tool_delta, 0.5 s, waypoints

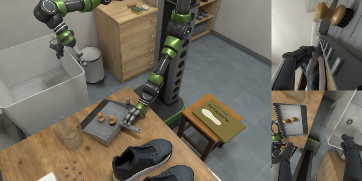R -307 598 764, 0 100 0, -89 0 45, 126, tips 0 -75 146, 12 74 147, -12 74 147. L -45 853 560, -54 1 -84, -7 100 6, 17, tips 0 17 143, 12 -14 144, -12 -20 146. Camera 918, 0 73 68, 100 0 0

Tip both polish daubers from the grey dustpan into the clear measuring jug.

R500500500500500500500 L502478474500500487485t500477489i500516493m500522491
